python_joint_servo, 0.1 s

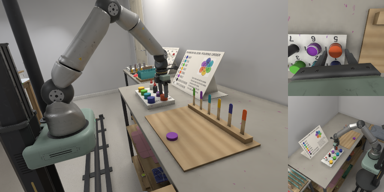R joints -4 36 17 99 -14 47 25, 550 158 64, 0 0 -100, 7 -100 0, 58. Torso joints 493. Base. Camera 208 -686 383, 24 91 -33, 95 -29 -11
arm.servo_j([-0.077, 0.633, 0.303, 1.731, -0.249, 0.815, 0.429])
arm.gripper.move(0.058)
torso.move(0.493)
base.move(0.000, 0.000, 0.000)

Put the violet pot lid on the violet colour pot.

arm.servo_j([-0.039, 0.569, 0.316, 1.748, -0.227, 0.860, 0.390])
arm.gripper.move(0.062)
